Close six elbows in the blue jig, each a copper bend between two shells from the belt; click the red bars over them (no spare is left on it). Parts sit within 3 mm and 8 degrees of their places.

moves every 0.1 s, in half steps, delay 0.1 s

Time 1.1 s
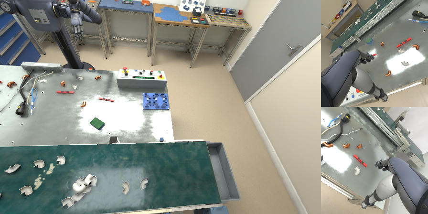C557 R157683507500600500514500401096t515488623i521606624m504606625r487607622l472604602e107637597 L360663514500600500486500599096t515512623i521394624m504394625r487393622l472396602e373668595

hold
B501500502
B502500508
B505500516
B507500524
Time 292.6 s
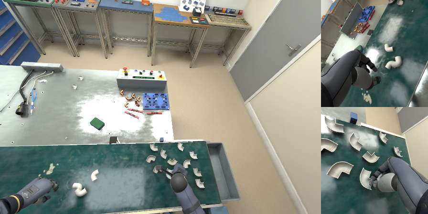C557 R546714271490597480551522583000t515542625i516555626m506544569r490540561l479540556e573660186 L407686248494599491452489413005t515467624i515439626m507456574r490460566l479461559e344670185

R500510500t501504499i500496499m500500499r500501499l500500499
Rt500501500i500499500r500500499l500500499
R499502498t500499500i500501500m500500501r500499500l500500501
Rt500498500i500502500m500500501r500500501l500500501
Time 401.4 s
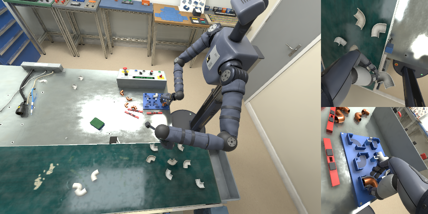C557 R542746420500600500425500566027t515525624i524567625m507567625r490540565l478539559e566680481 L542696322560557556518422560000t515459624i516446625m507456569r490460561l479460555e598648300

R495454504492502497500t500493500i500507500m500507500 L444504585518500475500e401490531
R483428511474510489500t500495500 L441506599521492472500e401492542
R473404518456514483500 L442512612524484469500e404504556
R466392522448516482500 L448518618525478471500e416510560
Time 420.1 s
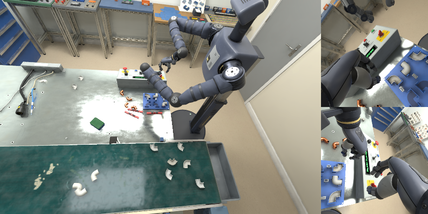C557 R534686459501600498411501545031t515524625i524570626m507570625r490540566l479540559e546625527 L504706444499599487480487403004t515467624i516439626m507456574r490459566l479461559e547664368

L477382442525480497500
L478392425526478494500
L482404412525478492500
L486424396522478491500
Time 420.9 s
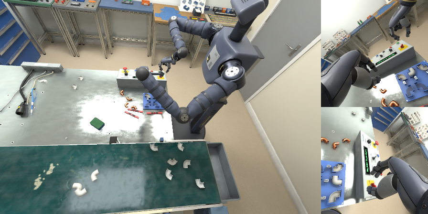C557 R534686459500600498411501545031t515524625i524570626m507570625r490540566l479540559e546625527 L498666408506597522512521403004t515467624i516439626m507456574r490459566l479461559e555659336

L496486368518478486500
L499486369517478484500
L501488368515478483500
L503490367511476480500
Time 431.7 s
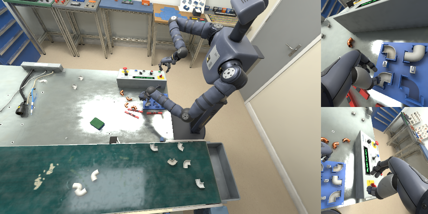C557 R534686459501600498411501545031t515524625i524570626m507570625r490540566l479540559e546625527 L502739419517598492571483432004t515467624i515439625m506456574r490459565l479461559e568680352

L523384456497472499500r500501501
L522384448499472498500
L521392433499472498500
L519404419497472499500e511468435
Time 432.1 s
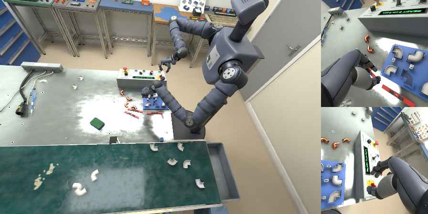C557 R534686459501600498411501545031t515524625i524570626m507570625r490540566l479540559e546625527 L507713408518598495584482448004t515467624i515439625m506456574r491460566l479461560e571677341

L513432400497472497500
L506458381499470496500
L504480371499470498500
L506494370499472498500
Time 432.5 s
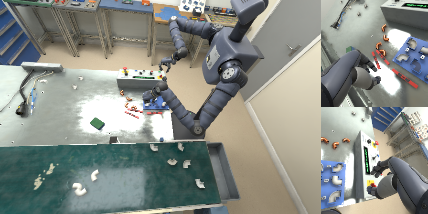C557 R534686459501600498411501545031t515524625i524570626m507570625r490540566l479540559e546625527 L509700385519598498593481468004t515467624i515439625m506456574r491460566l479461560e576670325

L512500370499472498500
L519500371497472499500
L525500374497472499500
L531500373497472499500
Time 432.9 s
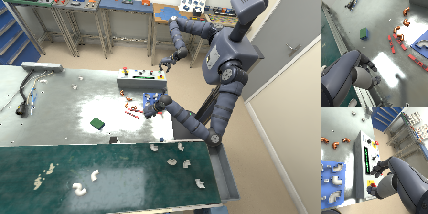C557 R534686459501600498411501545031t515524625i524570626m507570625r490540566l479540559e546625527 L513700356520598502597481489004t515467624i515439625m506456574r491460566l479461560e591661309

L538500375497472499500
L541500382499474498500
L535498415499480498500e544396459
L526498446498486501500
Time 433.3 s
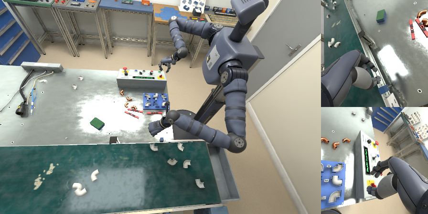C557 R534686459501600498411501545031t515524625i524570626m507570625r490540566l479540559e546625527 L521700330520598505597480509004t515467624i515439625m506456574r491460566l479461560e607643297

L521500461498490501500e517434484
L521500466499492498500e521472494
L522500463499490498500e538518502
L531502453499488498500e556554512
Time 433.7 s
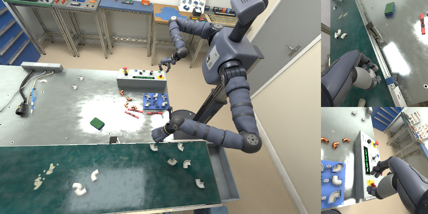C557 R534686459501600498411501545031t515524625i524570626m507570625r490540566l479540559e546626527 L525699321519598506596480517004t515467624i515439625m506456574r491460566l479461560e612629293

L551500430499482498500e581570524
L571500409499476498500e597566532
L585500401497472499500e599552538
L590500401497470499500e588536538
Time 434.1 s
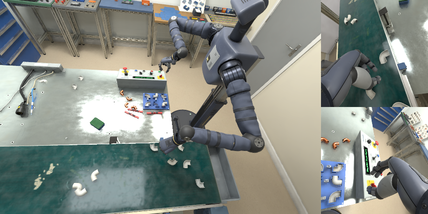C557 R534686459501600498411501545031t515524625i524570626m507570625r490540566l479540559e546625527 L538699305519598509593479532004t515467624i515439625m506456574r491460566l479461560e629642298

L592500407499472496500e578530540
L593500411499472496500e568544550
L597502415499472498500e560542553
L601506418499472498500e548544554
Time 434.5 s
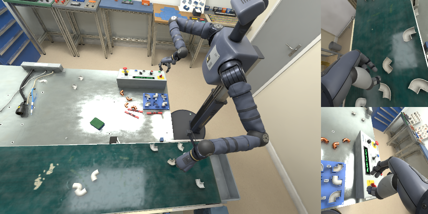C557 R534686459501600498411501545031t515524625i524570626m507570625r490540566l479540559e546625527 L559699284517598513583479552004t515467624i515439625m506456574r491460566l479461560e647651308

L596512416499472496500e532534543
L586520414499472496500e521514526
L565528416499476498500e510502509
L547532423499480498500
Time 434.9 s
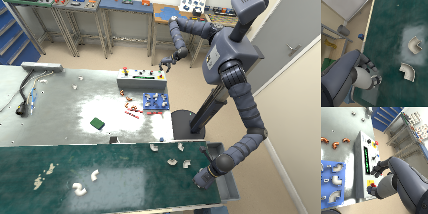C557 R534686459500600498411501545031t515524625i524570626m507570625r490540566l479540559e546625527 L579702266515598516570478568004t515467624i515439625m506456574r491460566l479461560e656658317

L528526446499486498500
L513516469497492499500
L506506487498496501500
hold
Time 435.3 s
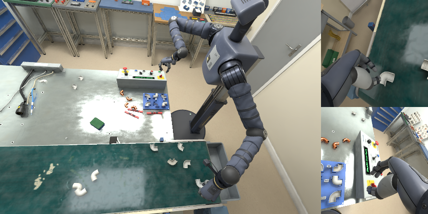C557 R534686459501600498411501545031t515524625i524570626m507570625r490540566l479540559e546625527 L585707255515597517563478574004t515467624i515439625m506456574r491460566l479461560e655658316

hold
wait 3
L498500501
hold
hold
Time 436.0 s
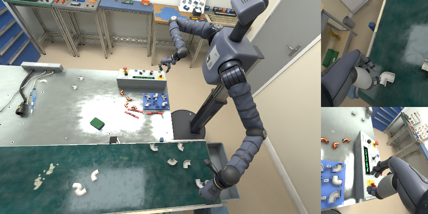C557 R534686459500600498411501545031t515524625i524570626m507570625r490540566l479540559e546625527 L585707255514598517563478575004t515467624i515439625m506456574r491460566l479461560e654658316

L498500501
L495506504499500498500
L492514507
L494528507
L499538503
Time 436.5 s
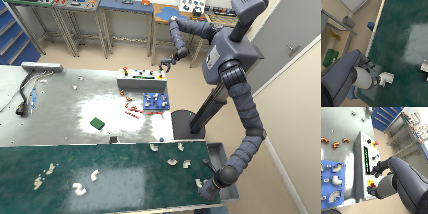C557 R534686459500600498411501545031t515524625i524570626m507570625r490540566l479540559e546625527 L584709256515597517563477575004t515467624i515439625m506456574r491460566l479461560e654659316

L500534500
L502526499
L500516500
L501510502t500497500i500503500
